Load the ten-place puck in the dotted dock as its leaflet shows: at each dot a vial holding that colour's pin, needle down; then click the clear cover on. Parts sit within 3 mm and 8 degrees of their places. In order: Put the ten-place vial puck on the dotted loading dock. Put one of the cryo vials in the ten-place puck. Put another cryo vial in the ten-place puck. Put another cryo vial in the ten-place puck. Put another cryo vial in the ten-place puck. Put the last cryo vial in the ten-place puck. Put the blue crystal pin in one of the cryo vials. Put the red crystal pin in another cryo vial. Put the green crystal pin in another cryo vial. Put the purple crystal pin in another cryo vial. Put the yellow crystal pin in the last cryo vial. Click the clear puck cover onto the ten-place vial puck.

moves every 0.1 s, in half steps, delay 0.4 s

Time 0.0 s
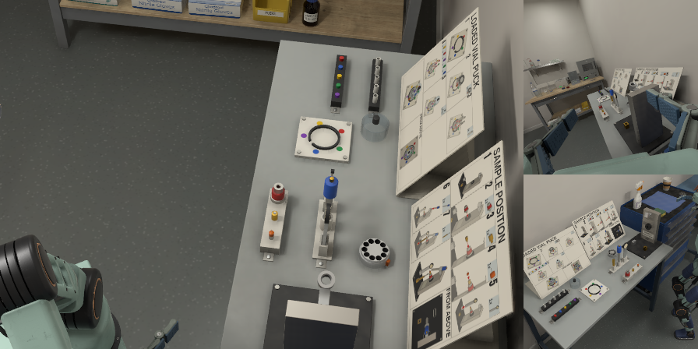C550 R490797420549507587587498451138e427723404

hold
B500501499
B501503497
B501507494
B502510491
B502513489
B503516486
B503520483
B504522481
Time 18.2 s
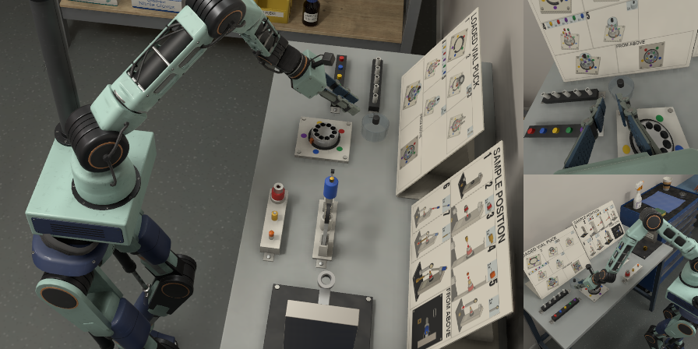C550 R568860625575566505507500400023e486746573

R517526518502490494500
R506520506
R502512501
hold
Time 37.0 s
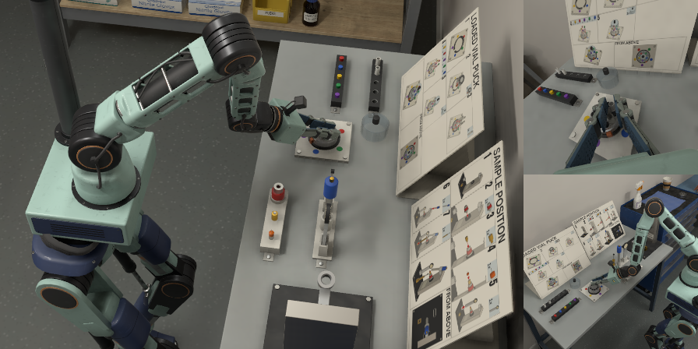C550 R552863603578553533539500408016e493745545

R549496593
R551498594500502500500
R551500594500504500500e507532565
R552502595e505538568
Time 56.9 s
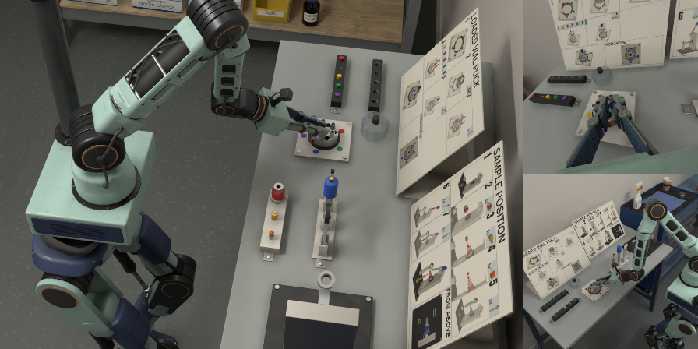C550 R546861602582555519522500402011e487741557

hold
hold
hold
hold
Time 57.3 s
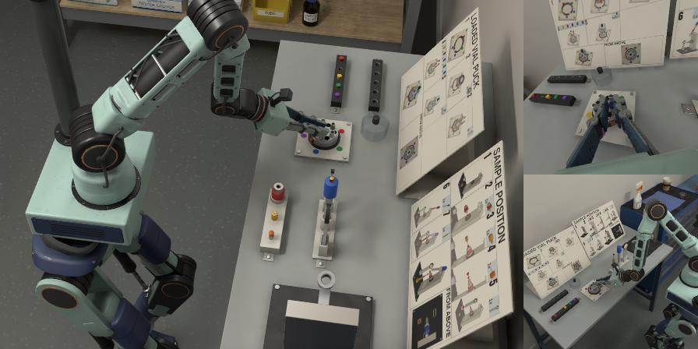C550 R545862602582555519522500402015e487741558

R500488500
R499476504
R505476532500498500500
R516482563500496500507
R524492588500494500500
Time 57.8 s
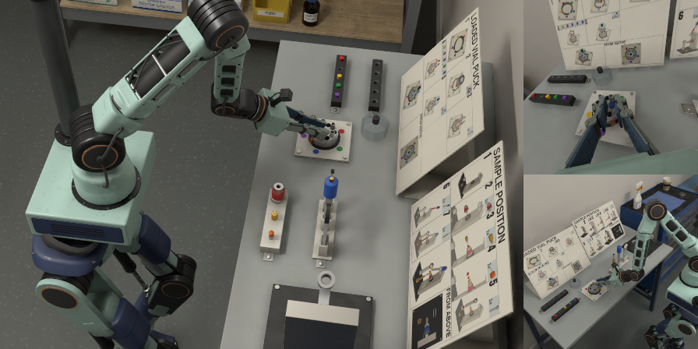C550 R546861602582555519522500402016e487740557

R522498596500494500500
R522502601500494500500
R524504602500492500500e507530548
R523506599500492500500
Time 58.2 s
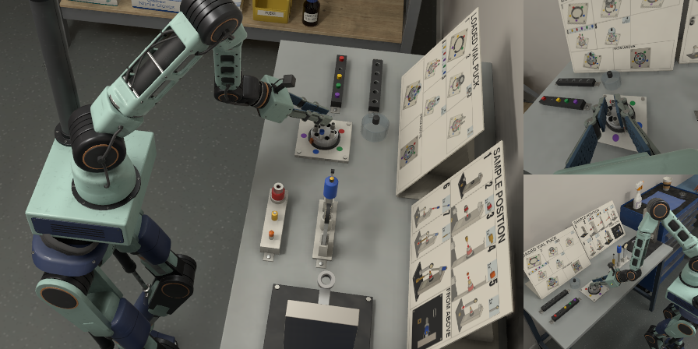C550 R548857611581555520524500403022e484739559

R523506599501492498500
R523508599501492498500
R523512599500492500500
R523512599500492500500
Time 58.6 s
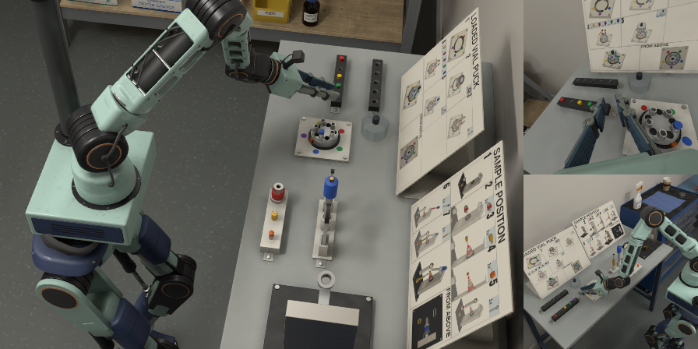C550 R553857634580555524529500404023e486744569

R522516596501492498500
R522520594503494499500
R520526583503494499500
R514530555501494498500
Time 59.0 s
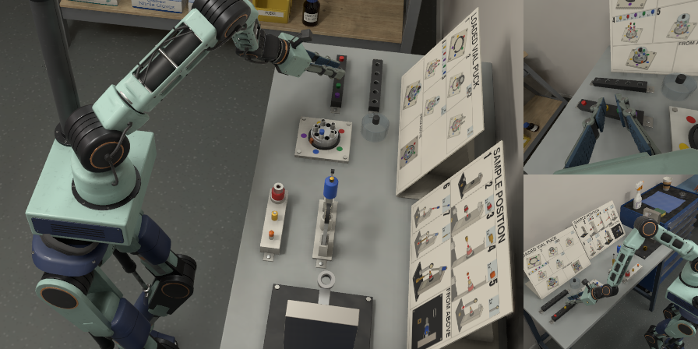C550 R558859656579555528534500406023e488753579

R507534526
R504524508
R502512501
hold
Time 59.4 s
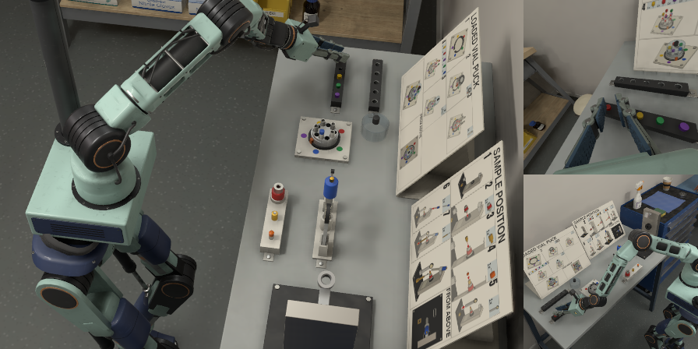C550 R562864675577555532538501407023e489766590

hold
hold
R500502500500500500477
hold
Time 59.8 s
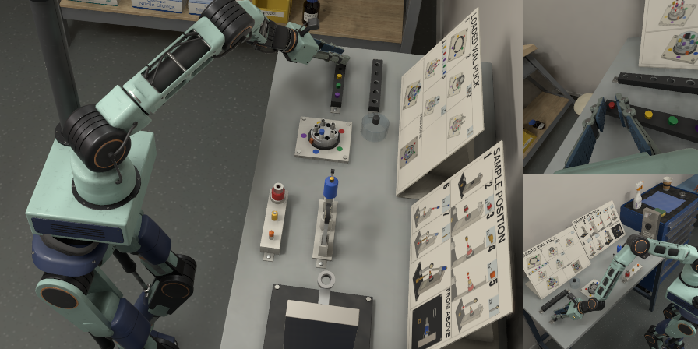C550 R563868677577554533538501408023e490772592

hold
hold
hold
hold
hold
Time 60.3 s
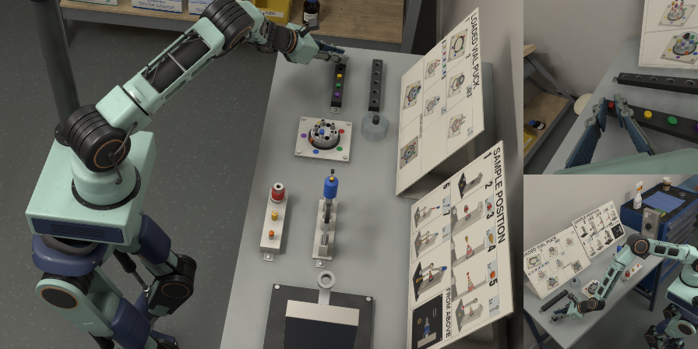C550 R563868677578554533538501408012e490772592

hold
R500488500
R498472496
R497456476
R493448452500504500500e489438469
R490458424500506500500e488434461
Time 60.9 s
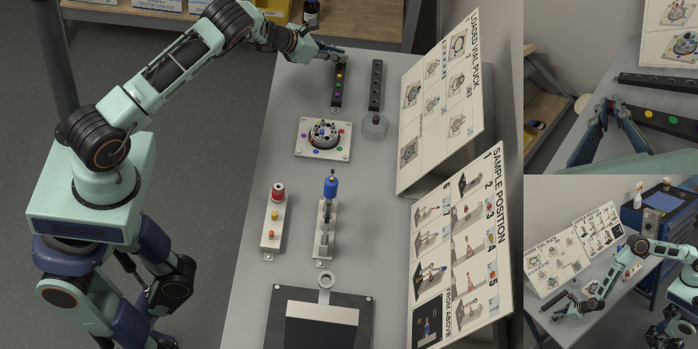C550 R563868677578554533539501408011e490771592

R487472407500508500500
R488482396500510500500
R488486396499510502500
R486490395499510502500
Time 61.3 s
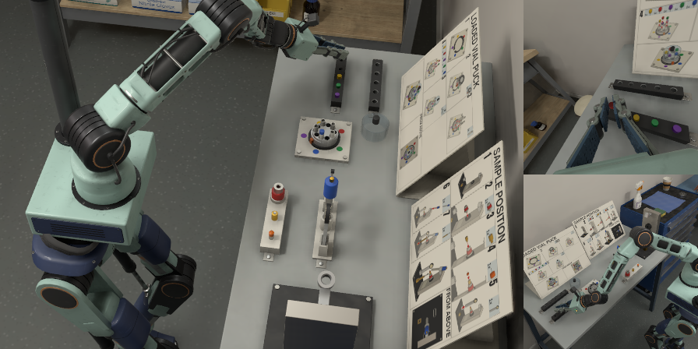C550 R561859670578554532537501407011e489763588

R486492395500510500500
R484494394498510499500
R486498395498510499500
R486502397499508502500
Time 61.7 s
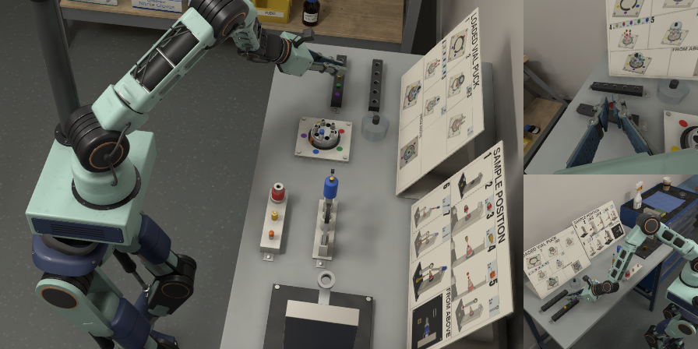C550 R558855647580554527532501405011e487750577

R488504403499508502500
R489508426500506500500
R494514455500504500500
R498514477
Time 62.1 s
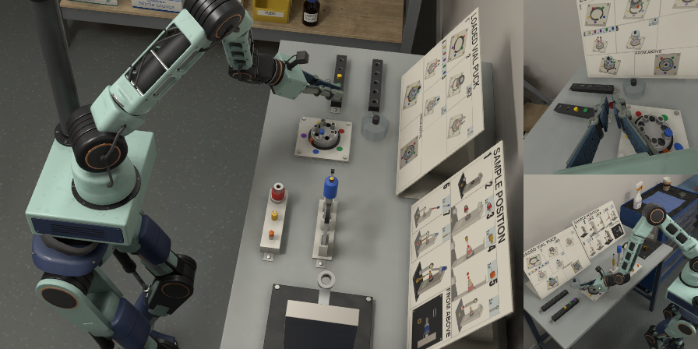C550 R555854624581554522526501403011e485742566

R500510493
R500506500
Re497500508
R500500500
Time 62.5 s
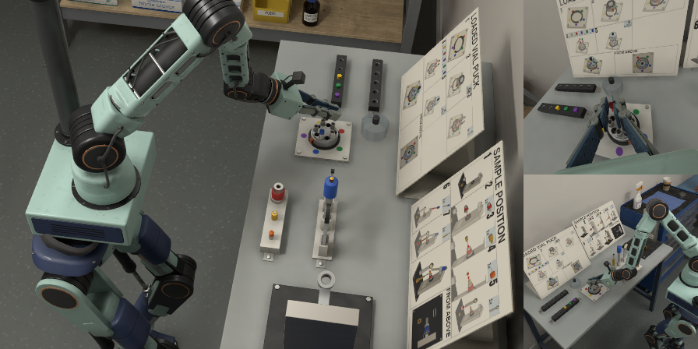C550 R553856610582554519522501403011e485740559

hold
hold
R500508500
R500514500
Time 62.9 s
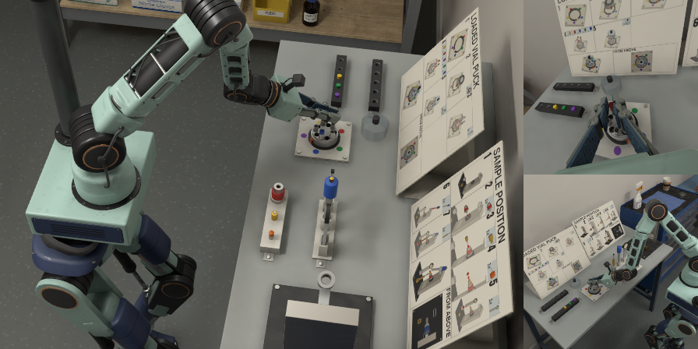C550 R553857610582554519522501403011e486740559

R500516500
R500514500
R500512500
R500510500
